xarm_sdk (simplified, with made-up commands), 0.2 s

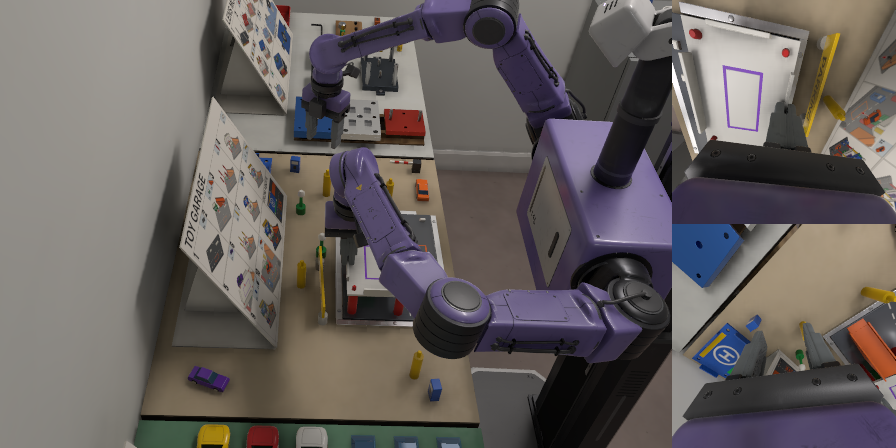R 540 -340 123, 0 0 -100, -88 48 0, 52. L 483 -8 90, -1 0 -100, 100 2 -1, 3. Base. Camera 549 908 1058, -3 -72 -69, -100 -1 6
right.set_servo_cartesian([539.6, -339.5, 123.0, -180.0, 0.3, -118.8])
right.set_gripper_position(470)
left.set_servo_cartesian([483.0, -7.7, 89.8, -179.3, -0.1, 90.9])
left.set_gripper_position(28)
base.move(0.0, 0.0, 0.0)

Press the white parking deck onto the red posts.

right.set_servo_cartesian([539.5, -339.5, 123.0, -180.0, 0.3, -118.8])
left.set_servo_cartesian([482.7, -7.6, 89.1, -179.2, -0.1, 90.8])
left.set_gripper_position(0)
base.move(-0.1, 0.0, 0.0)
